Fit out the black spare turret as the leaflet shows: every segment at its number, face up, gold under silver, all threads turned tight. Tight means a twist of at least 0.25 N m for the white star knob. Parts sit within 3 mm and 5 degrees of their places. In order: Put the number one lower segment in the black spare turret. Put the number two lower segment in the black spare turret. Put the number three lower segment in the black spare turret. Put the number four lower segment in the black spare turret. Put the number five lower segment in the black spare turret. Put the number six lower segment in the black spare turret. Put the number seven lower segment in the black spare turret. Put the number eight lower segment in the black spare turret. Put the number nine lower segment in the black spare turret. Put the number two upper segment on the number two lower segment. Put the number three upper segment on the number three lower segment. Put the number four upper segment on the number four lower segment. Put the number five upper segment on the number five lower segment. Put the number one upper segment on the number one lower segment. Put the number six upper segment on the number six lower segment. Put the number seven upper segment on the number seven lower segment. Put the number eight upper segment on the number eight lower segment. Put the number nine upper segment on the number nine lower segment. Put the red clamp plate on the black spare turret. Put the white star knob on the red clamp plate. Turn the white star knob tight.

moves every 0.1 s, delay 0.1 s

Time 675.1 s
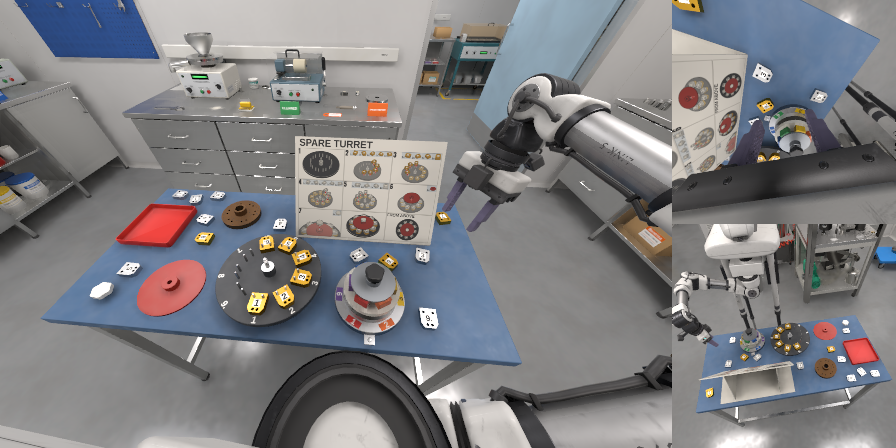C546 R569585340480597490542500409058e586541255 E508546

R532501542500514500500
R528501546500512500500
R524501548500510500500
R520501549500509500500
R517506550501507500500
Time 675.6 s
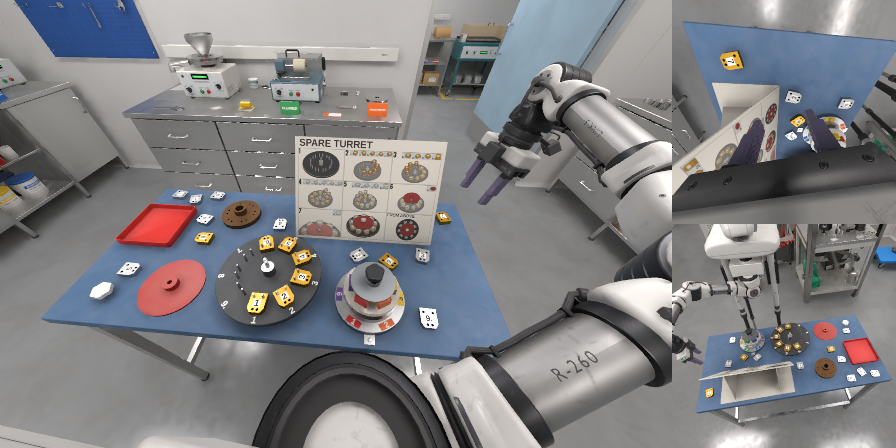C546 R585585365476597495518499402058e581545281 E508546

R515512551501505499500
R512523547501503499500
R508534540
R506542529
R503546519500500499500
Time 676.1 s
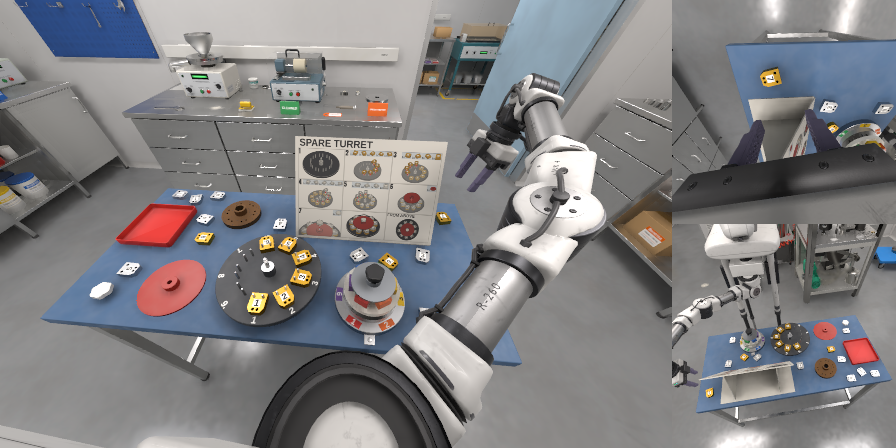C546 R591599386476597497513500401058e568556307 E508546

R501548510
R500549505
R500545501501500500500
R499539500
R499529500
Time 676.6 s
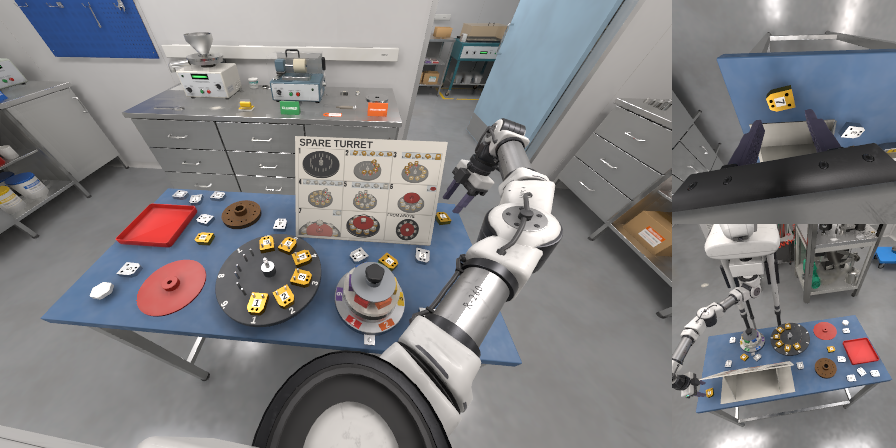C546 R592623389476597497512500401058e571568307 E508546

R500520501
R501510500
R500504500
hold
hold
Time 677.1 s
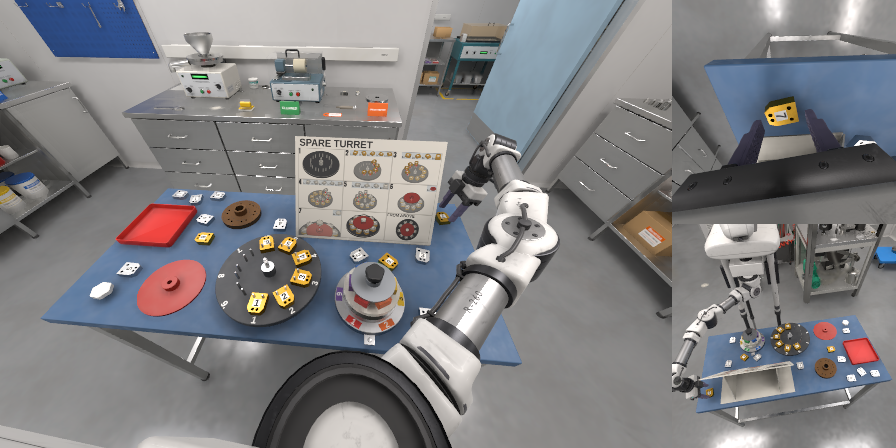C546 R592628389476597497512500401058e571570307 E508546

R498505502
R496510503
R497514502500499500500
R499513501
R500510500
R500506500500500500478
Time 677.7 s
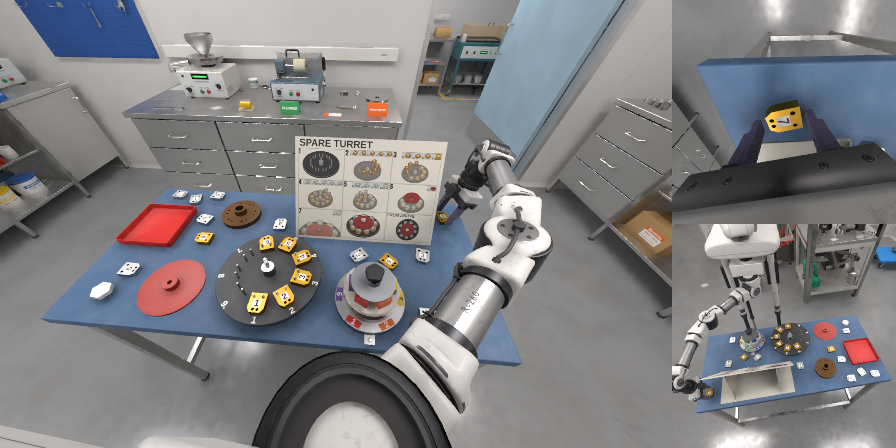C546 R591634390476597497513500401058e571573308 E508546

hold
hold
R500500500
hold
hold
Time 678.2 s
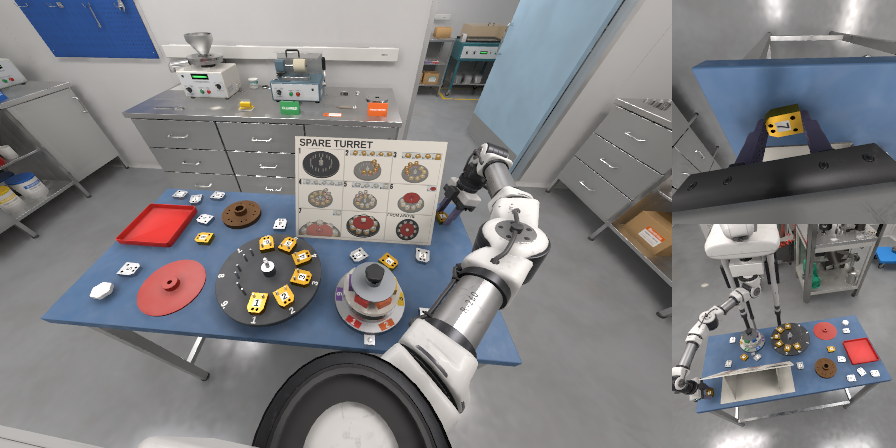C546 R591635390476597497513500401046e571574308 E508546

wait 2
R500496500
R500491500
R500481500
R500472500
R500462500
R500455500
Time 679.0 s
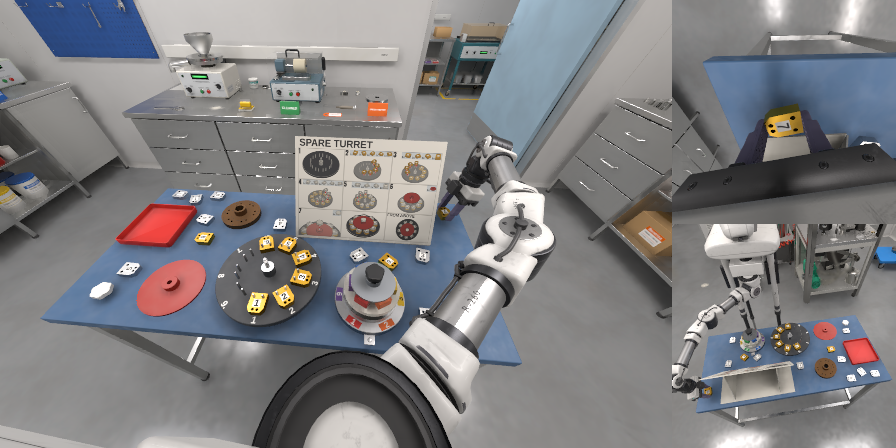C546 R591626390476597497513500401046e570568308 E508546

R500452499
R500451499
R500451497
R498451493500499500500
R495453481500498500500
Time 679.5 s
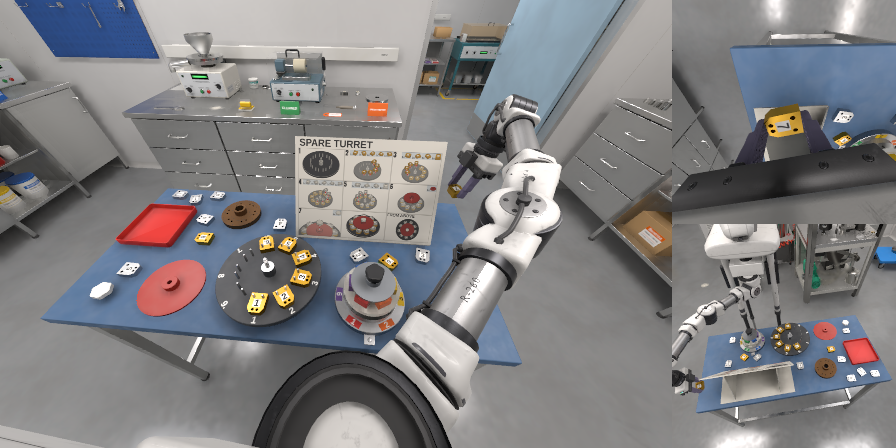C546 R591601389476597497513500401046e566556309 E508546

R493458468500496500500
R489467455500494501500e531471443
R484476447500493501500
R480485441500493501500
R475491438500492501500
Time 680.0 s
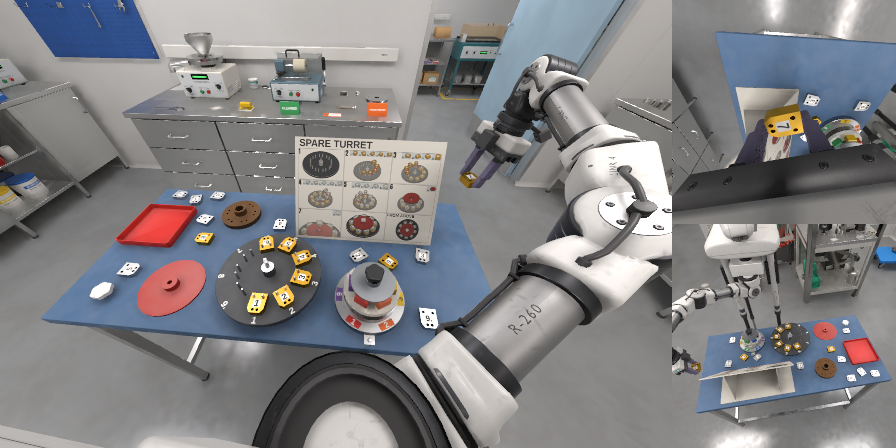C546 R586584371477597496521501402046e578545287 E508546

R470496438499492501500
R465499440499491501500e510495441
R459500444499491501500e510506449
R454500449500491501500e507507457
R447500457500492501500e501500467
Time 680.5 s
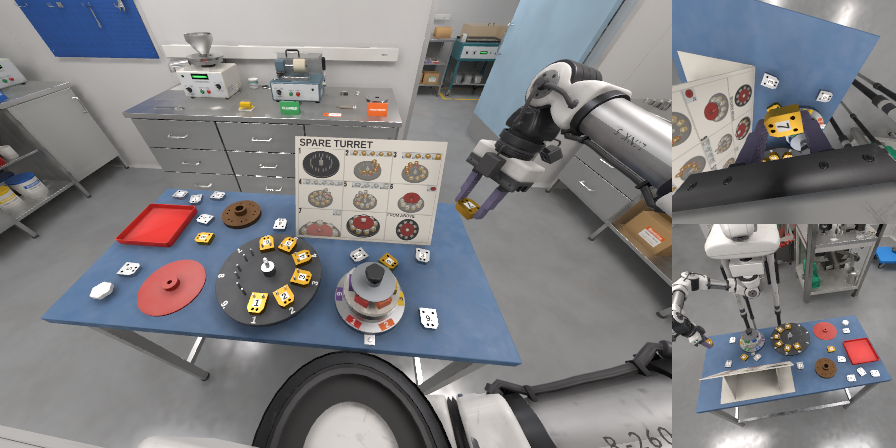C546 R567582337478597492537501407046e586541250 E508546

R441500465499492501500e503507483
R436500476499491501500e504510501
R434500485499491501500e501502513
R432500494500492501500e495491525
R432499500500492500500e497499540
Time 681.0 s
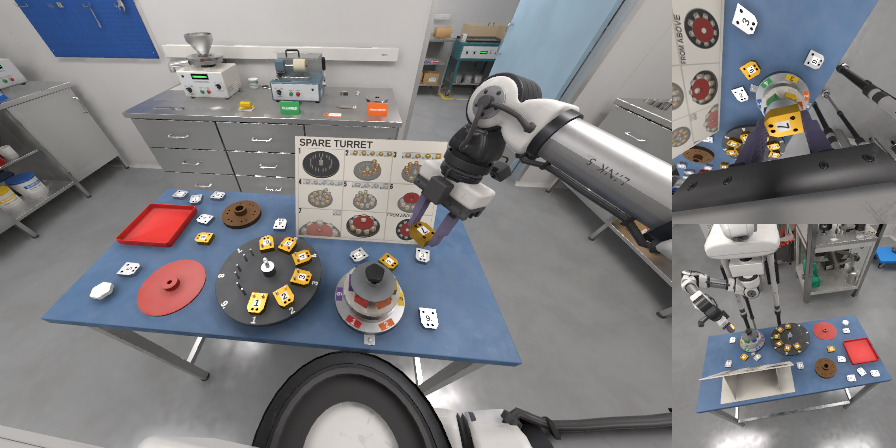C546 R535582323480597488551500414046e586540251 E508546

R432499506500491501500e494502553
R433500512500491501500e490507564
R433500515500492501500e483504568
R433501517500492501500e476508572
R433506519500492501500e468507570
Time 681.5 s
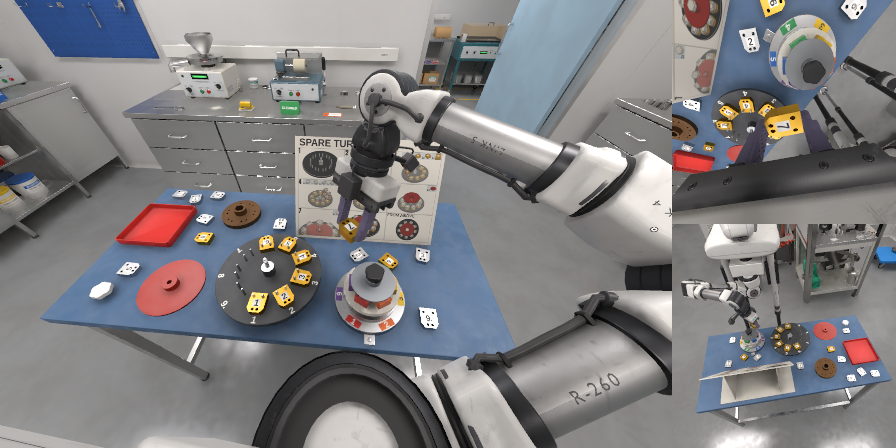C546 R500582328482597485563499423046e578542284 E508546

R433514520500491501500e462504564
R434525520500492501500e457503558
R434535520501492501500e454507554
R434543519501492501500e450513551
R434547517501492501500e447518548
